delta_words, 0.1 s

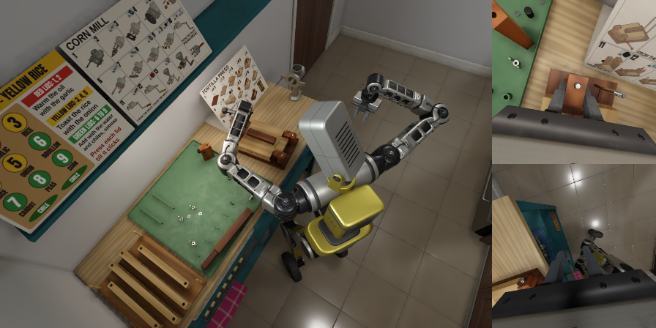R 444 1062 836, -1 100 0, 80 1 -60, 34. L -161 1157 875, -30 94 16, 46 0 89, 30. Base. Camera 1279, -8 87 49, 100 9 0

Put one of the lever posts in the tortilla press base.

R right 0 L down 2 open 15 B500500500
